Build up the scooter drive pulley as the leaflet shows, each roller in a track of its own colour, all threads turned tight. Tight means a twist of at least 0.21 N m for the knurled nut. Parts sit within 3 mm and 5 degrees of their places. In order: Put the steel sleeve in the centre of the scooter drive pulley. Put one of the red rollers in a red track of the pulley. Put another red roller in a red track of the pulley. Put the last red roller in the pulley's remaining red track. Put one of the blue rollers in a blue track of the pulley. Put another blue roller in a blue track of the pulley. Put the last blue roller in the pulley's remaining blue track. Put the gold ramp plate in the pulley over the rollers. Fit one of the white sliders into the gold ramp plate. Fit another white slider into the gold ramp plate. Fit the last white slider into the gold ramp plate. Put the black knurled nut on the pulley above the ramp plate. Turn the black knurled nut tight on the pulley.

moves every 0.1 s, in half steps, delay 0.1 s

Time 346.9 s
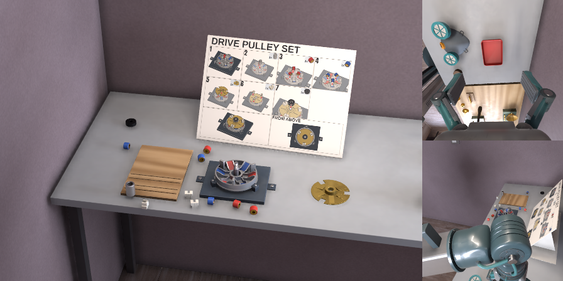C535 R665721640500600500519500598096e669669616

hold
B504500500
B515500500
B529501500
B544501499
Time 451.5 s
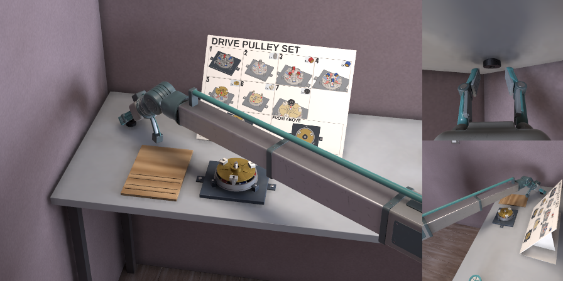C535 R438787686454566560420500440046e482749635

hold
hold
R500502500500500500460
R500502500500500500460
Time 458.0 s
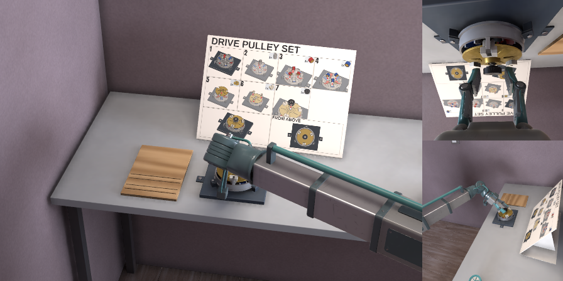C535 R515773616517565574403500522044e525736560

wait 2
R500500500486490502500
R500500500470480504500
R502500502450466505500
R502500502436456505500
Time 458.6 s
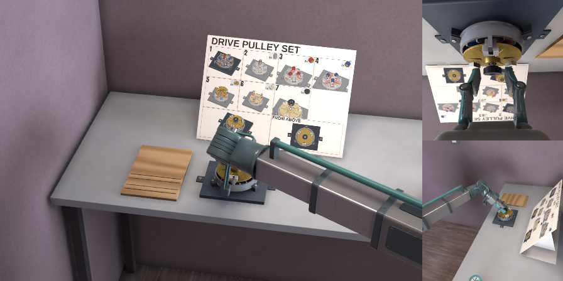C535 R515773616510575565401501514044e529731564

R502498502428448502500
R500498502425446499500
R498498502426446493500
R498500502430450488500
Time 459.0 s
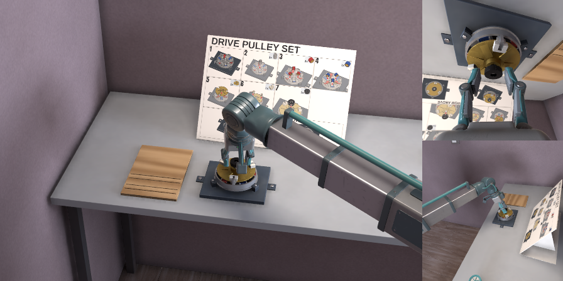C535 R515773617496595530401501484044e535721582

R498500502442458488500
R498502502456468488500
R500500502475482492500
R500500500487492496460
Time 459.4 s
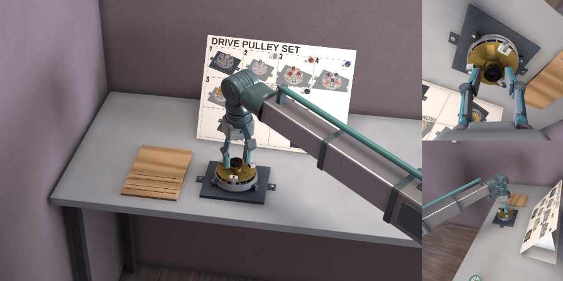C535 R515773617499600502407500463044e532719598

R500500500496498499460
R500500498500500500460
R500502500500500500460
hold
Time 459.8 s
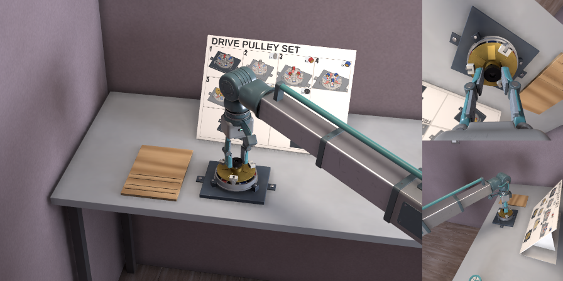C535 R515773617500600500407500462031e532719599

hold
hold
hold
R500502500500550500500
R500502500500600500500
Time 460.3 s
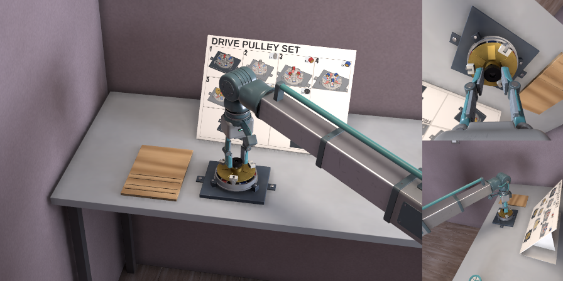C535 R515773617500600500407500463031e532719599

R500502500500640500500
R500502500500652500500
R500502500500656500500
R500502500500656500500
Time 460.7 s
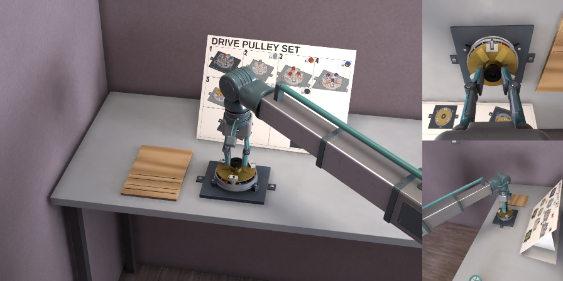C535 R515773617500600500407500536031e532719599

R500502500500656500500
R500502500500656500500
R500502500500658500500
R502502500500658500500
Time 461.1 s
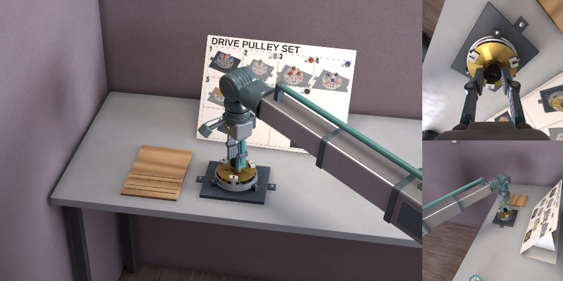C535 R515773617500600500470500595031e532719598

R502502500500656500500
R502502500500656500500
R502502500500656500500
R502502500500658500500
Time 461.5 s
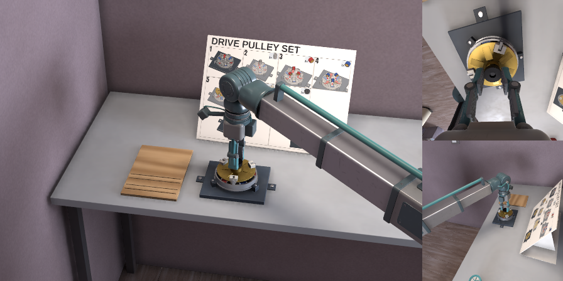C535 R515773617500600500556500583031e532719598

R502502500498658500500
R500502500498656500500
R500502500500656500500
R500502500500656500500
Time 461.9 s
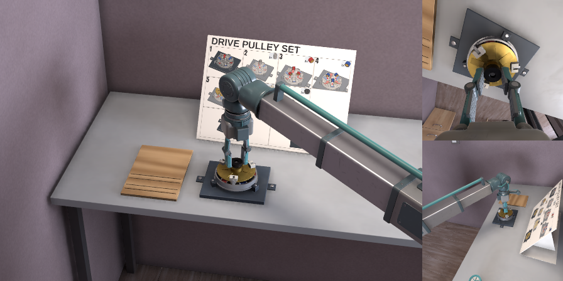C535 R515773617500600500600500508031e531719599

R500502500500658500500
R500502500500658500500
R500502500500656500500
R500502500500654500500
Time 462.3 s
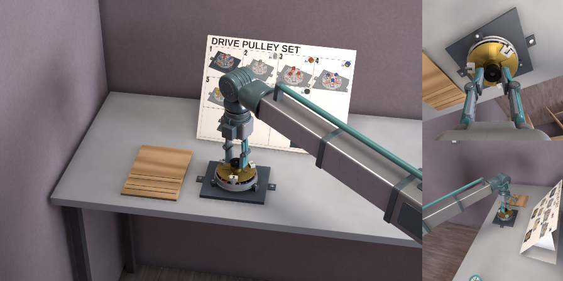C535 R515773617500600500568500427031e531719599

R500502500500642500500
R500502500500622500500
R500502500500582500500
R500502500500544500510
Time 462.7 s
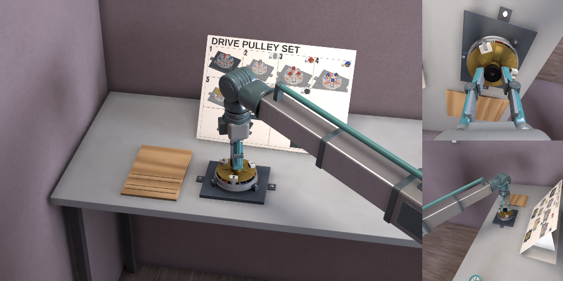C535 R515773617500600500496500400031e531719599

R500502500500516500508
hold
hold
hold
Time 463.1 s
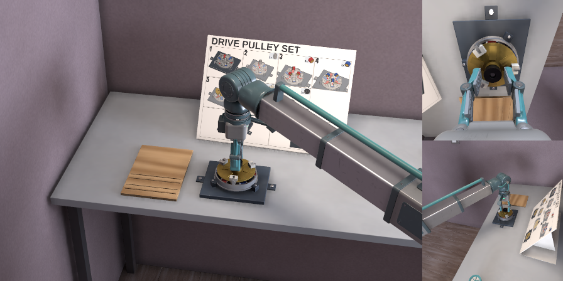C535 R515774617500600500484500401039e531719599

hold
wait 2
R500500500500450500500
R500500500500400500500
R500500500500360500500
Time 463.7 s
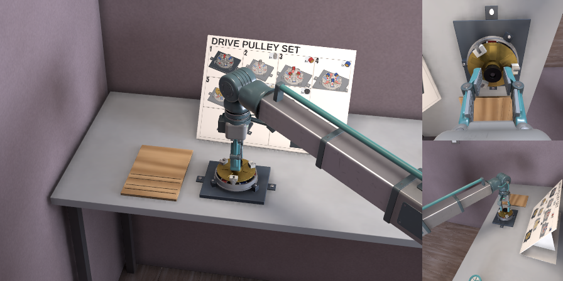C535 R515774617500600500497500400039e531719599

R500500500500348500500
R500500500500344500500
R500500500500342500500
R500500500500342500500
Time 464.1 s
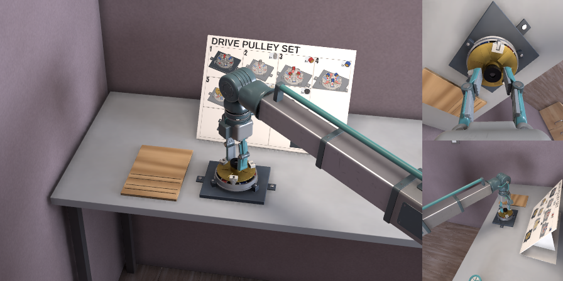C535 R515774617500600500574500432039e531719599

R500500500500344500500
R500500500500344500500
R500500500500344500500
R500500500500344500500
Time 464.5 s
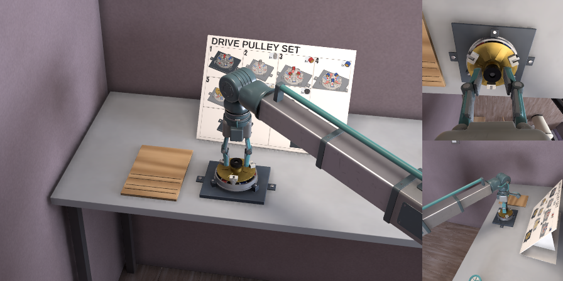C535 R515774617500600500599500516039e532719598

R500500500500344500500
R500500500500344500500
R500500500500344500500
R500500500500344500500
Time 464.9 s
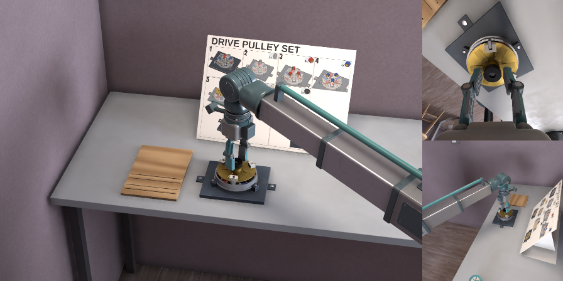C535 R515774617500600500550500587039e532719599

R500500500500342500500
R500500500500342500500
R500500500500344500500
R500500500500344500500
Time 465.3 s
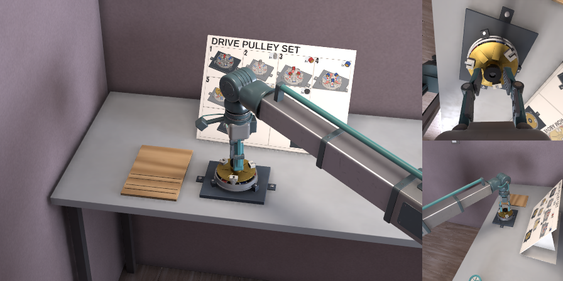C535 R515774617500600500463500593039e532719599

R500500500500344500500
R500500500500344500500
R500500500500346500500
R500500500500358500500
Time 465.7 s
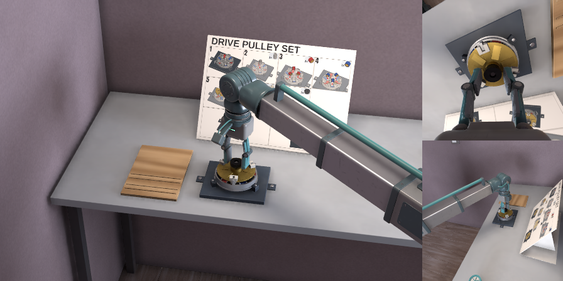C535 R515774617500600499404500529039e532719599

R500500500500376500461
R500500500500418500500
hold
R500500500500486500500
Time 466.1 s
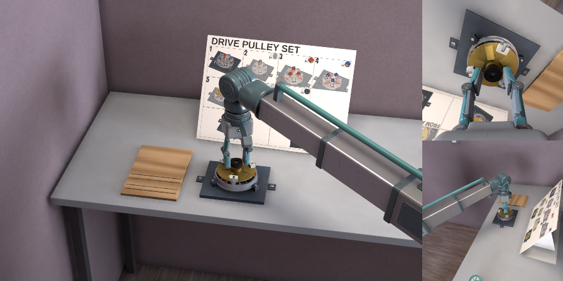C535 R515774617500600500406500465032e531719599

hold
hold
hold
hold
R500500500500550500500
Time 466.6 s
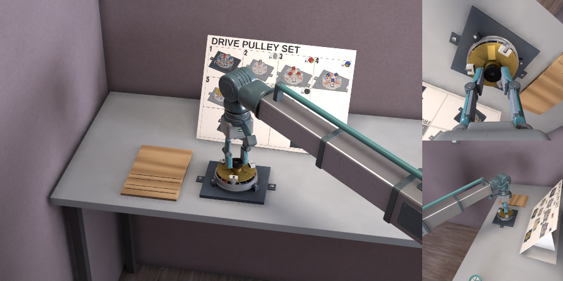C535 R515774617500600500407500462031e531719599

R500500500500600500500
R500500500500640500500
R500500500500652500500
R500500500500656500500
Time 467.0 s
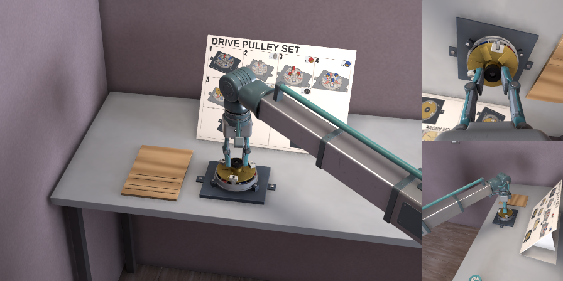C535 R515774617500600499401500515031e532719599

R500500500500656500500
R500500500500656500500
R500500500500656500500
R500500500500658500500
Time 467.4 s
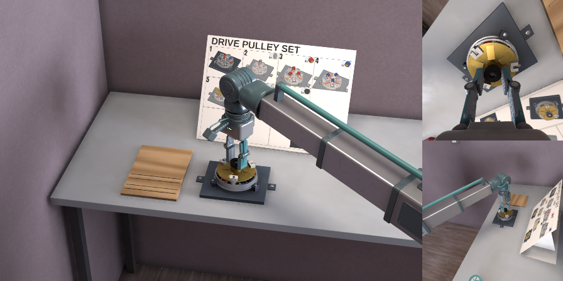C535 R515774617500600500450500586031e532719599

R500500500500658500500
R500500500500656500500
R500500500500656500500
R500500500500656500500
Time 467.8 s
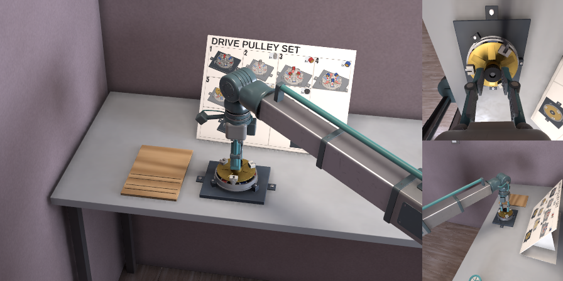C535 R515774617500600500536500593031e532719598

R500500500500658500500
R500500500500656500500
R500500500500656500500
R500500500500656500500
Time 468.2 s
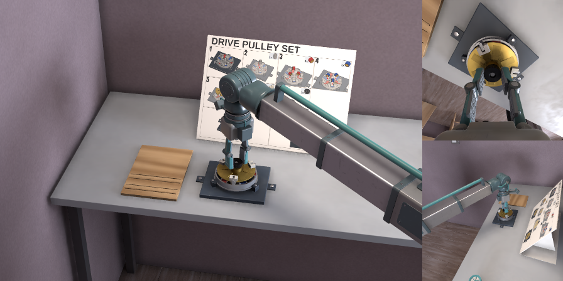C535 R515774617500600500595500530031e532719598

R500500500500658500500
R500500500500658500500
R500500500500658500500
R500500500500656500500
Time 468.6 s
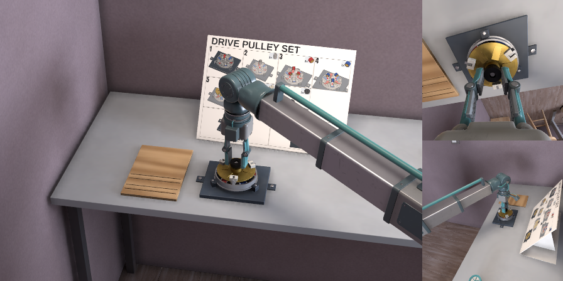C535 R515774617500600500583500444031e531719598

R500500500500654500500
R500500500500642500500
R500500500500622500500
R500500500500582500500
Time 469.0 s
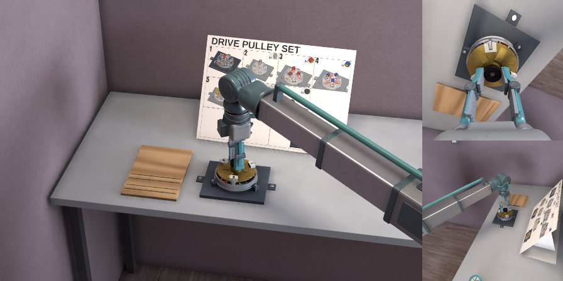C535 R515774617501600500512500401031e531719599

R500500500500544500510
R500500500500516500508
hold
hold
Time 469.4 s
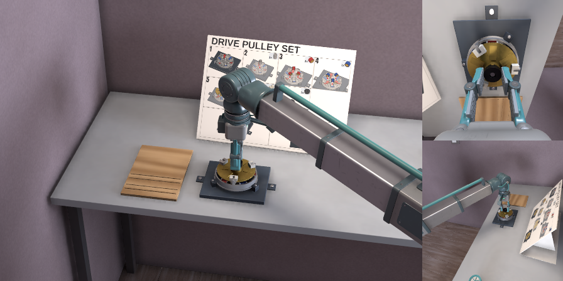C535 R515774617501600500484500401038e531719599

hold
hold
R500500500500450500500
R500500500500400500500
R500500500500358500500
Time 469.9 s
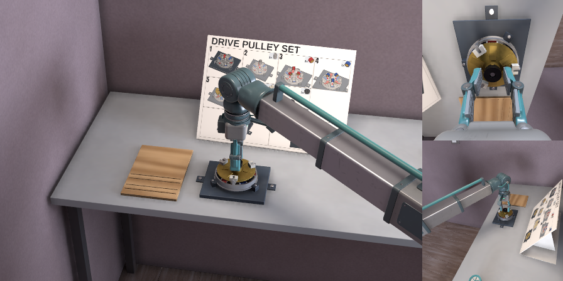C535 R515774617501600500496500400039e531719599

R500500500500346500500
R500500500500344500500
R500500500500344500500
R500500500500344500500
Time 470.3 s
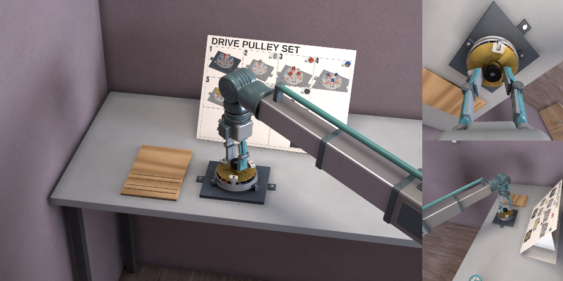C535 R515774617500600500574500433039e531719598

R500500500500344500500
R500500500498344500500
R500500500500344500500
R500500500500344500500
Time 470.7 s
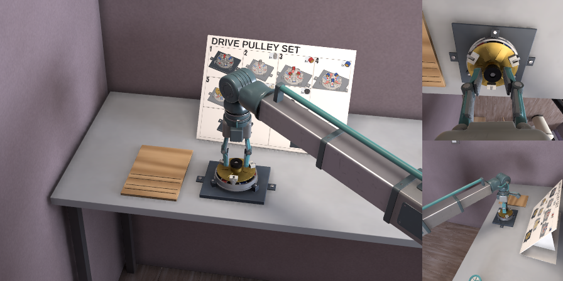C535 R515774617500600500599500515039e532719599

R500500500500344500500
R500500500500344500500
R500500500500342500500
R500500500500342500500
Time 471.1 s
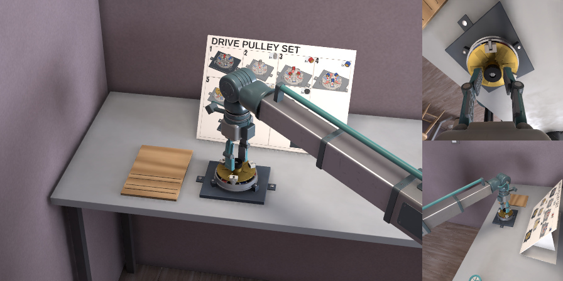C535 R515774617500600500550500587039e532719599

R500500500500344500500
R500500500500344500500
R500500500500344500500
R500500500502344500500
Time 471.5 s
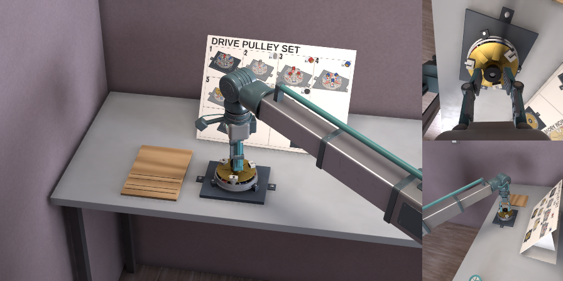C535 R515774617500600500463500593039e532719599

R500500500502344500500
R500500500500344500500
R500500500500346500500
R500500500500358500500
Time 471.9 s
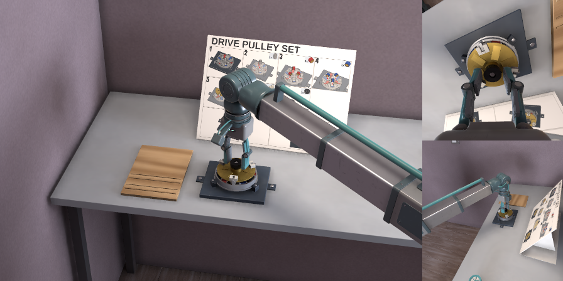C535 R515774617500600500404500529039e531719599

R500500500500376500461
R500500500500418500500
R500500500500456500500
hold
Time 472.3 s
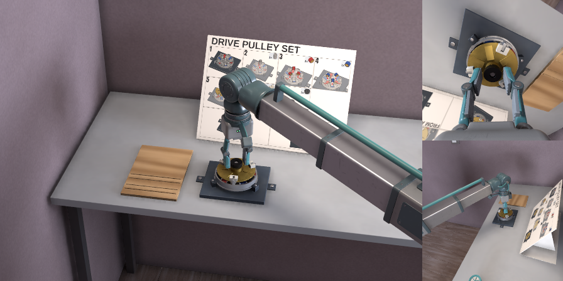C535 R515774617500600500406500465036e531719599

hold
hold
hold
hold
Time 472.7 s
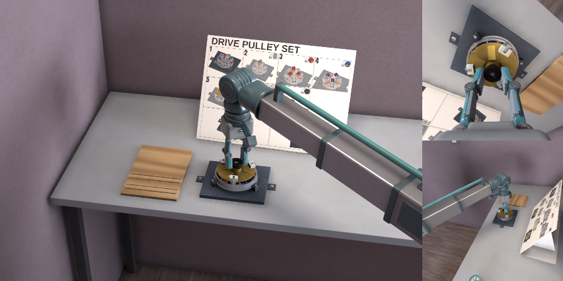C535 R515774617500600500407500462031e531719599

R500500500500550500500
R500500500500600500500
R500500500500640500500
R500500500500652500500
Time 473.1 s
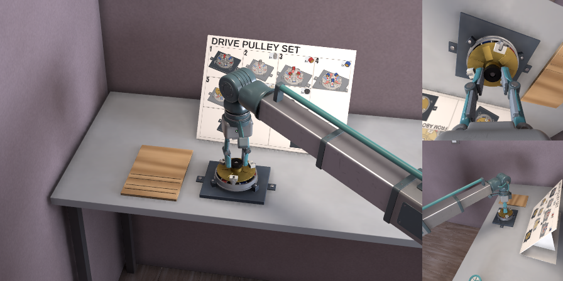C535 R515774617500600500400500504031e531719599

R500500500500656500500
R500500500500658500500
R500500500500658500500
R500500500500656500500
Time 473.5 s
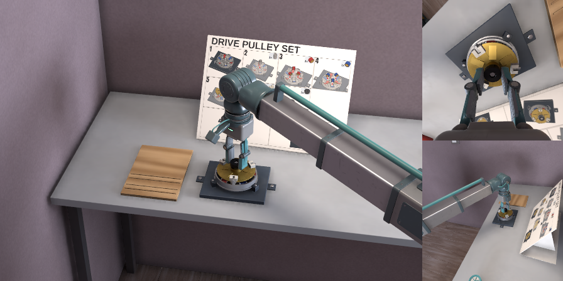C535 R515774617500600500441500581031e531719599

R500500500500656500500
R500500500500656500500
R500500500500656500500
R500500500500656500500
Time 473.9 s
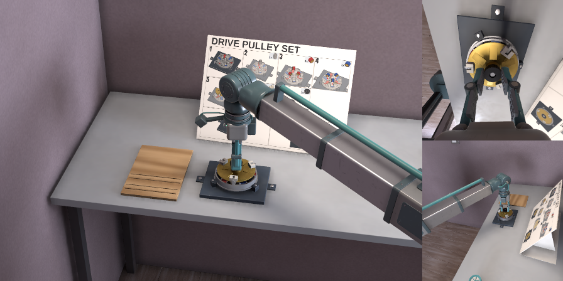C535 R515774617500600500526500597031e532719599

R500500500500658500500
R500500500500658500500
R500500500500658500500
R500500500500656500500
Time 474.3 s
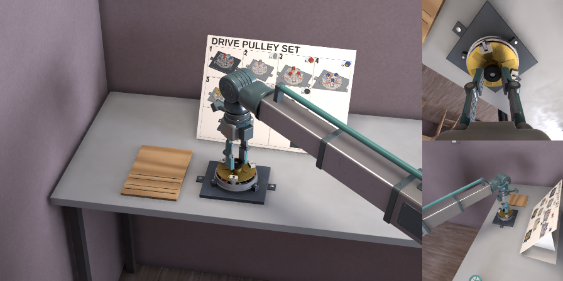C535 R515774617500600500592500540031e532719599

R500500500500656500500
R500500500500656500500
R500500500500656500500
R500500500500656500500
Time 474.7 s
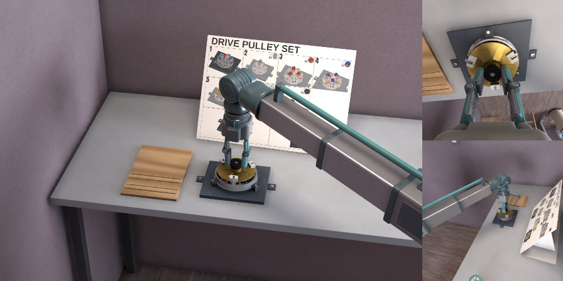C535 R515774617500600500589500454031e531719599

R500500500500658500500
R500500500500656500500
R500500500500642500500
R502500500500622500500
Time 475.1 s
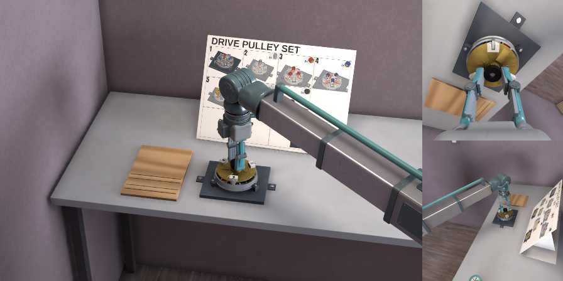C535 R515774617500600500521500402031e531719599

R502500500500582500500
R502500500500544500510
R502500500500516500508
hold
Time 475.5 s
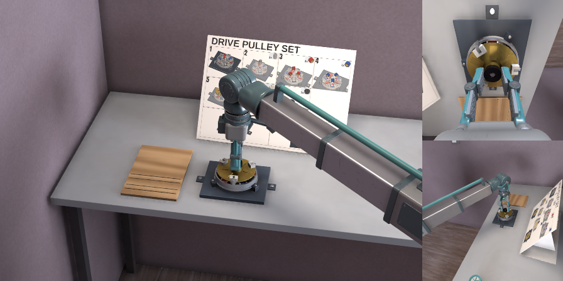C535 R515774617500600500484500401038e532719599

hold
hold
hold
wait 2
R498500500500450500500
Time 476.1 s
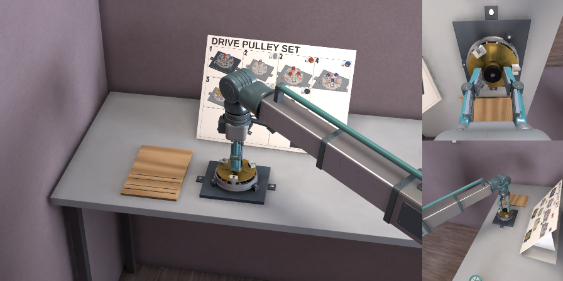C535 R515774617500600500484500401039e532719599

R498500500500400500500
R500500500500358500500
R500500500500346500500
R500500500500344500500
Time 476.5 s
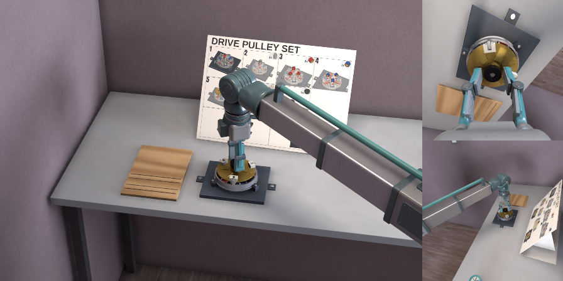C535 R515774617500600500548500412039e532719599

R500500500500344500500
R500500500500344500500
R500500500500344500500
R500500500500344500500
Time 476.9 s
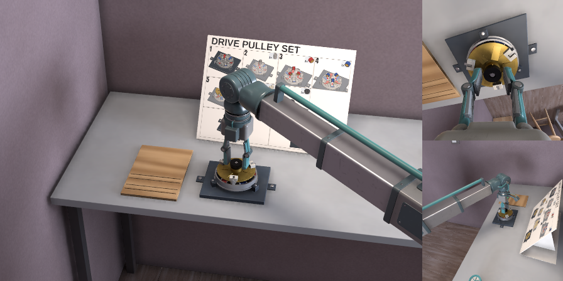C535 R515774617500600500598500482039e532719599

R500500500500344500500
R500500500500344500500
R500500500500344500500
R500500500500344500500
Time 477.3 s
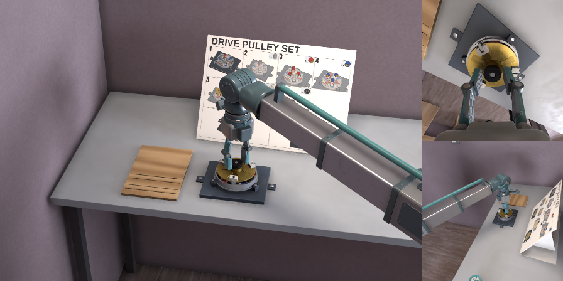C535 R515774617500600500576500565039e532719599

R500500500500342500500
R500500500500342500500
R500500500500344500500
R500500500502344500500
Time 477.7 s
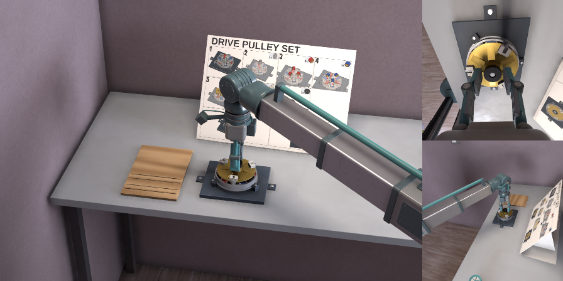C535 R515774617500600500496500600039e532719599

R500500500502344500500
R500500500500344500500
R500500500500344500500
R500500500500344500500
